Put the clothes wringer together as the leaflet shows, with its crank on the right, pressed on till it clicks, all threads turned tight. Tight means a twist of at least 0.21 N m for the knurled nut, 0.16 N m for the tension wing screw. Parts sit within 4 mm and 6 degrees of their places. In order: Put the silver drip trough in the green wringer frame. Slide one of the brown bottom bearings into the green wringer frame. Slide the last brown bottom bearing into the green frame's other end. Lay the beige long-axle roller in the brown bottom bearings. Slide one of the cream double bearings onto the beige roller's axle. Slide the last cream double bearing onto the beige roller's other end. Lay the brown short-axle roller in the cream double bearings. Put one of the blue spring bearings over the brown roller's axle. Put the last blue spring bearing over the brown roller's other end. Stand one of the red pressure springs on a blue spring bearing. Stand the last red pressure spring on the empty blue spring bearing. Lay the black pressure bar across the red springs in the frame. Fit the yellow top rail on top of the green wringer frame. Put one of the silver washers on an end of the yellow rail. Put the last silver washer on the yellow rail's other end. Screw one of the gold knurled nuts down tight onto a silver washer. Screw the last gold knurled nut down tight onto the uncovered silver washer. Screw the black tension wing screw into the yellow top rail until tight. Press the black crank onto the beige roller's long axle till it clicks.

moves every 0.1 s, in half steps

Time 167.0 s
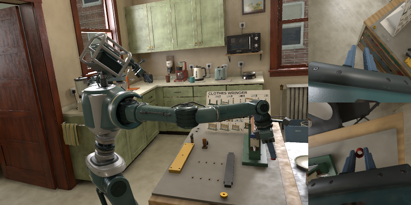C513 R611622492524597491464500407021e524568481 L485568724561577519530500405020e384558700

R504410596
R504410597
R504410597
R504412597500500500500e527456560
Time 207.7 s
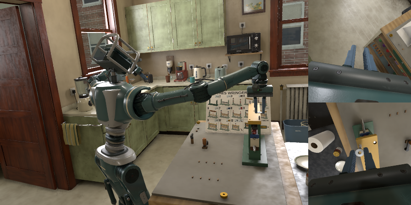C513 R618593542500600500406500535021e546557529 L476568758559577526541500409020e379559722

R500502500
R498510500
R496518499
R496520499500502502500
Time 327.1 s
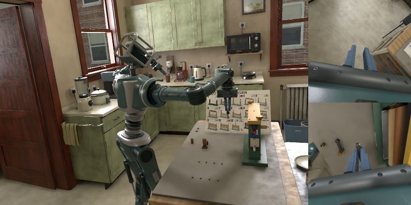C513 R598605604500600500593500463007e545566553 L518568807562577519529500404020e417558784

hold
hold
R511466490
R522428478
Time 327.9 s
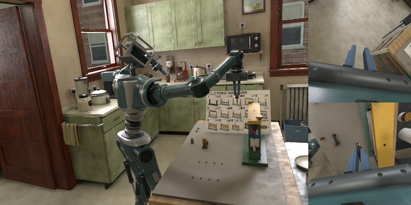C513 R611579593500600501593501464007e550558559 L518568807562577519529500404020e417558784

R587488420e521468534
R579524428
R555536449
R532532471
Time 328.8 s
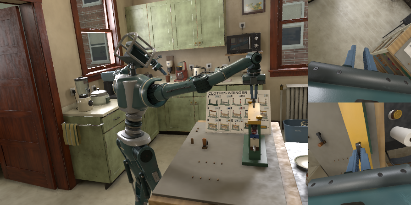C513 R626585579500600500593500464007e556554566 L518568807561577519529500404020e417558784

R502528500
R502528500500498500500
R500520502
R500510502
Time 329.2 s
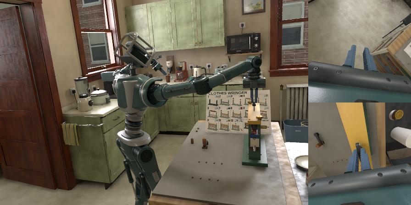C513 R626590579500600500593500464007e555556565 L518568807561577519529500404020e417558784

R500506500
hold
hold
hold
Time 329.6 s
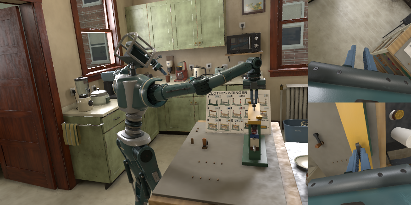C513 R626591579500600500593500464007e555556565 L518568807561577519529500404020e417558784

R500510500
R500520500
R498522500
R500516500500510500500
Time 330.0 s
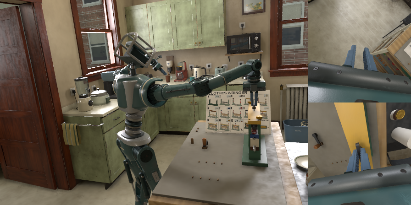C513 R626594579500600500593500464007e554558564 L518568807561577519529500404020e417558784

R500508500500550500500
R500504502500594500500
R500504500502614500500
R500504500502618500500
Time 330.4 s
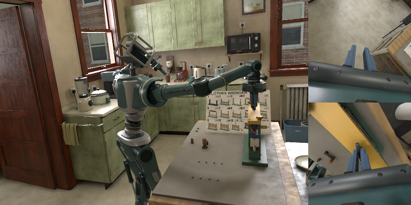C513 R626595579500600500558500419007e554558564 L518568807562577519529500404020e417557784

R500504500500620500500
R500504500500618500500e500494500
R500504502502610500500
R500504502502596500500
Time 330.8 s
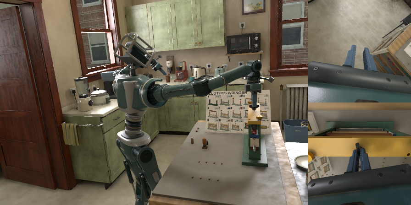C513 R626595578500600500486500401007e554558564 L518569807561577519529500404020e417558784

R500504502502558500500
hold
R500504502500504502500
hold
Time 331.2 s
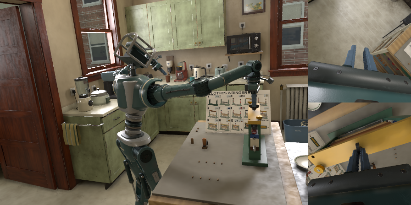C513 R626595578500600500453500412007e554558564 L518568807562577519529500404020e417558784

hold
R500500500500500500500
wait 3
R500500500500500500540
R500500500500500500540
R500500500500500500540
R500500500500500500540
R500500500500500500540
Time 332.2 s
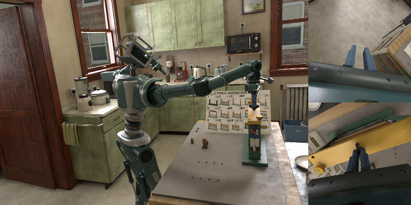C513 R626595578500600500452500412008e554558564 L518568807561577519529500404020e417558784

R500500500500500500540
R500500500500500500540
R500500500500500500540
R500500500500500500532
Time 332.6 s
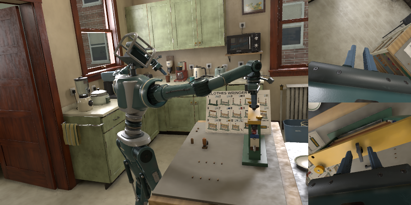C513 R626595578500600500452500412039e554558564 L518568807561577519529500404020e417558784

hold
hold
hold
R500500502
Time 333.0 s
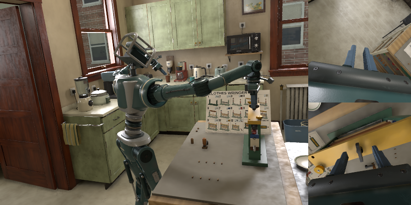C513 R626595578500600500452500412062e554558564 L518568807561577519529500404020e417558784

R495502521500490500500
R487504546500478500500
R486504552500472500500
R489500545502472500500
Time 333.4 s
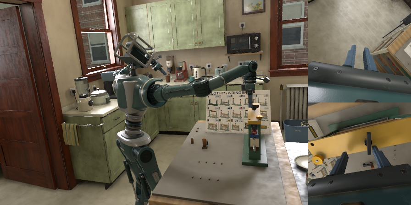C513 R624596587500600500467500406063e554559563 L518568807561577519529500404020e417558784

R499500537502472500500
R511500533500470500500
R521500525500470500500
R528500513500470500500
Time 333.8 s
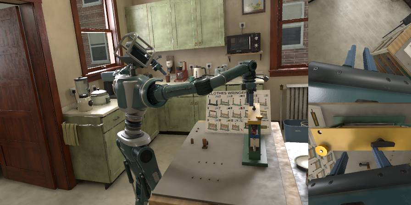C513 R626596593500600500488500401062e557558567 L518568807562577519529500404020e417558784

R526500496500472500500
R523500483500472500500
R513500470500472498500
R502500466500470498500
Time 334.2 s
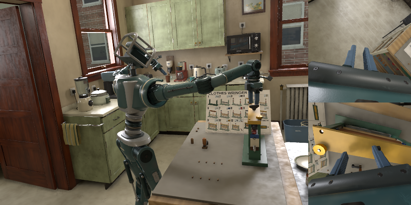C513 R630596589500600500510500401061e559557570 L518568807561577519529500404020e417558784

R490502463500470500500
R478502462500472500500
R466502469500472500500
R458502480498472500500
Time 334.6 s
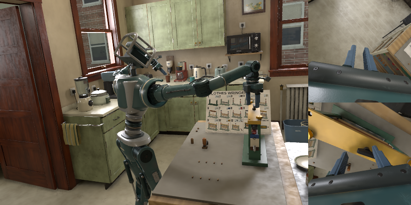C513 R625596583500600501532501405062e555559564 L518568807561577519529500404020e417558784

R454500493498472500500
R455500506500472500500
R465500518500472502500
R476500525500472502500
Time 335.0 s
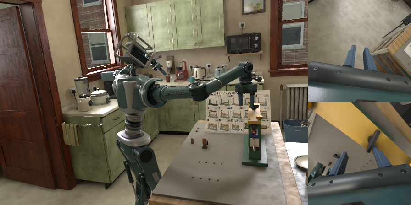C513 R617596584500600500552500414063e549562557 L518568807561577519529500404020e417558784

R486500532502472500500
R498498533502472500500
R512498526500472500500
R523500516500470500500
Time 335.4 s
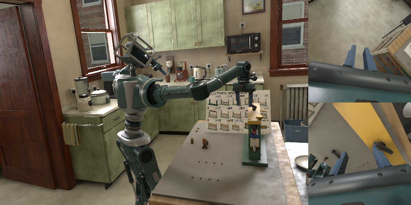C513 R617596589500600500569500427062e551562559 L518568807562577519529500404020e417558784

R528502503500470500500e518482521
R531502491500472500500
R526500477500472500500
R519500465500472500500
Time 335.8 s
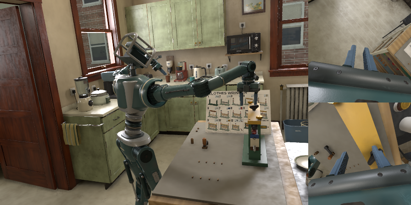C513 R622596587499600500583501444062e553559562 L518568807562577519529500404020e417558784

R508502459500472498500
R497502454499472498500
R483502457498472500500
R472502462500472500500
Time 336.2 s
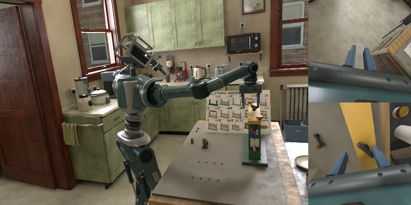C513 R621596578500600500593500464062e551560560 L518568807561577519529500404020e417558784

R465502475500472500500
R462500487500472500500
R465500502498472501500
R468500513500472502500
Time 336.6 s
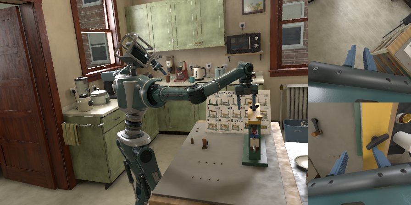C513 R614597576500600500599500485062e546564554 L518568807561577519529500404020e417558784

R480498524500472500500
R492498527500472500500
R506500526500470500500
R519500523500470500500
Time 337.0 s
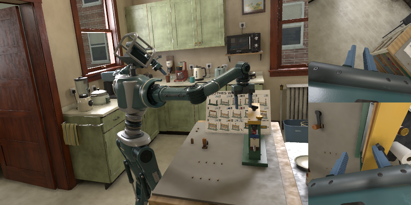C513 R613597581500600500600500506062e546564553 L518568807562577519529500404020e417558784

R530500513500470500500
R534500502500472500500
R538502488500472500500
R537502476500472500500
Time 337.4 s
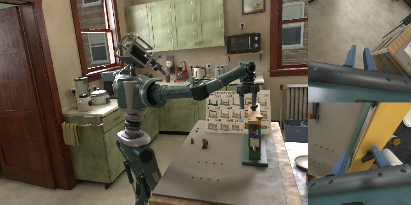C513 R620597581500600500596500528062e550562558 L518568807562577519529500404020e417558784

R527502465500472500500
R516500457500472498500
R505502454500472498500
R492502457500472500500
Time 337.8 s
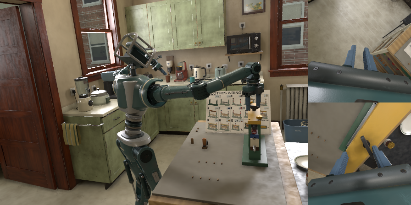C513 R623597572500600501587500548062e551561559 L518568807562577519529500404020e417558784

R481500467498472500500
R475500477498472500500
R468500488500472500500
R469500501500472500500
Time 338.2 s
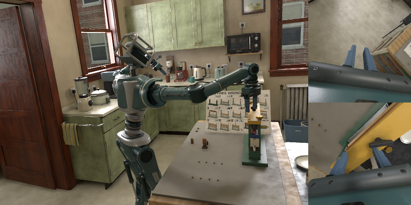C513 R617597568501600501575499566062e547564555 L518568807561577519529500404020e417558784

R478500515500470500500
R486500525500470502500
R499500531500470502500
R511498531500470500500
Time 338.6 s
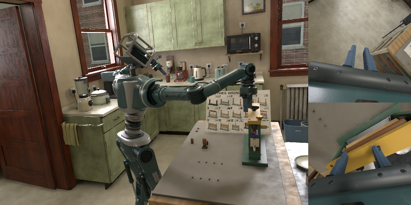C513 R616597573500600500559500581062e546565554 L518568807562577519529500404020e417558784

R525500524500472500500e522480522
R536500521500472500500
R528498513500482498500
R511500505
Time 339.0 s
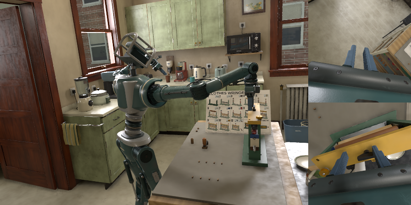C513 R621597576500600500545500589062e550561558 L518569807561577519529500404020e417558784

R502500499500498500500
hold
hold
R520500494500490500500
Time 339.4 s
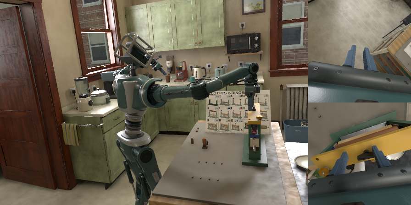C513 R621597576500600500543500590062e550561559 L518568807562577519529500404020e417558784

R538500486500478500500
R540500479500472498500
R530502476500474498500
R510502500500484500500
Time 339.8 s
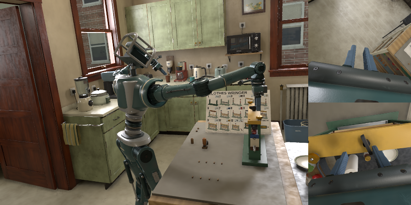C513 R628597572500600501525499597062e555559564 L518568807561577519529500404020e417558784

R492500527
R484498533
R488498526
R494500515
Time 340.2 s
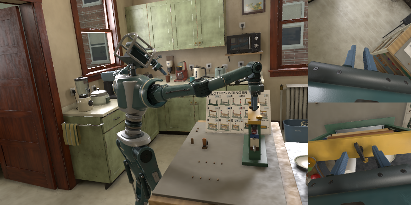C513 R626597578500600500524500597062e554559563 L518568807562577519529500404020e417558784

R499502504500500500500
hold
hold
R498500500500500500460
R500500500500500500460
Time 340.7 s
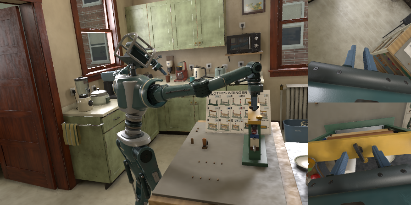C513 R626597579500600500524500597058e554559563 L518568807561577519529500404020e417558784

R500500500500500500460
R500500500500500500460
R500500500500500500467
hold
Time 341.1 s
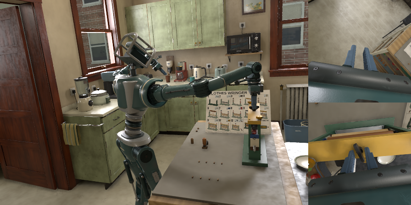C513 R626597579500600500524500597022e554559563 L518568807561577519529500404020e417558784

hold
hold
R500500502500508500500
R500500502500548500500
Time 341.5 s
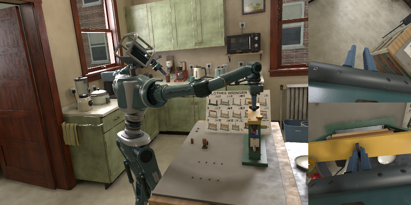C513 R626597578500600500526500596007e554559563 L518568807561577519529500404020e417558784

R500500502500592500500
R500500500500614500500
R500500500502614500500e500494500
R500500500502596500500
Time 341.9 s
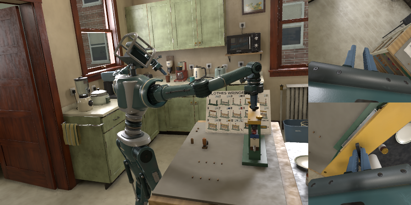C513 R626597579500600500586500551007e554559563 L518568807561577519529500404020e417558784

R500500500500576500500
R500500500500566500500
R500500500500564500500
R500500500500564500500
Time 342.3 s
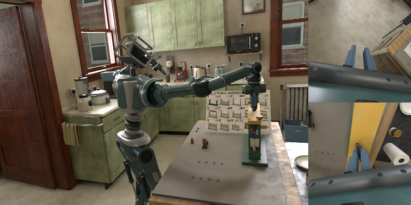C513 R626597579500600500600500506007e554559563 L518568807561577519529500404020e417558784

R500500500500562500500
R500500500500562500500
R500500500500562500500
R500500500500492500500
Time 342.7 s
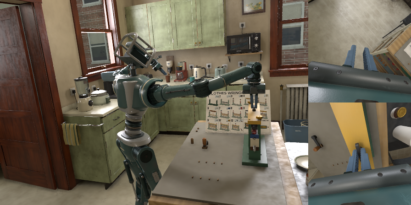C513 R626597579500600500590500456009e554559563 L518568807561577519529500404020e417558784

hold
hold
hold
hold
R500500500500506500500
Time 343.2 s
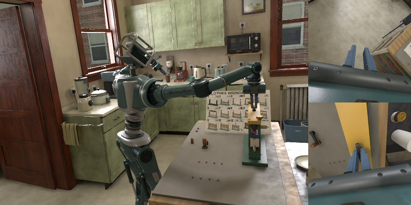C513 R626597579500600500595500469007e554559563 L518568807561577519529500404020e417558784

R500500500500512500500
R500500500500510500500
hold
hold
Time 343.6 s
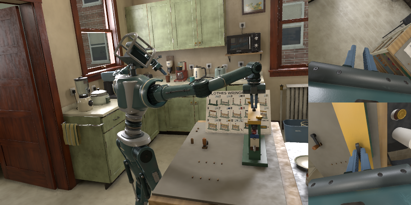C513 R626597579500600500593500464007e554559563 L518568807561577519529500404020e417558784

R500500500500502500531
hold
hold
hold
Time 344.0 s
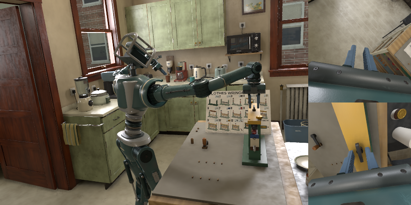C513 R626597579500600500593500464033e554559563 L518568807561577519529500404020e417558784

hold
hold
R500496500
R500478500
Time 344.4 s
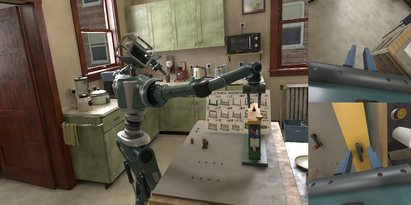C513 R626597578500600500593500463038e554559563 L518568807561577519529500404020e417558784

R495458503500498500500
R476442521
R455442541498500501500
R437472557493500503500
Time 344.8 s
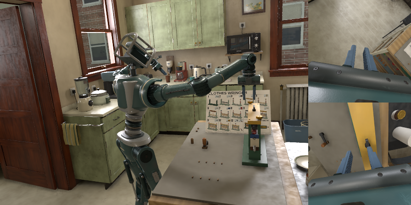C513 R619585585500600499593500464038e554557563 L518568807561577519529500404020e417558784

R427514565491500504500
R429550563491500504500
R433572558490500506500
R438584555490500506500
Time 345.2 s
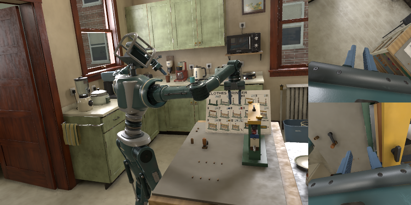C513 R604596598497600491593500464038e550562558 L518568807561577519529500404020e417558784

R442586552490500506500
R451586544493500504500e495508495
R461580534497500503500
R474558523500502502500
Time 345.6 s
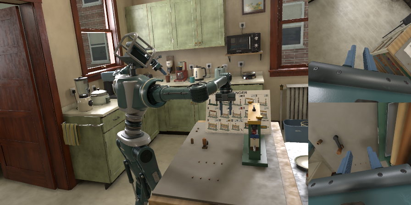C513 R594614607494599486593500464038e549564557 L518568807561577519529500404020e417558784

R487538513
R495518505500500500500
hold
R500500500
hold
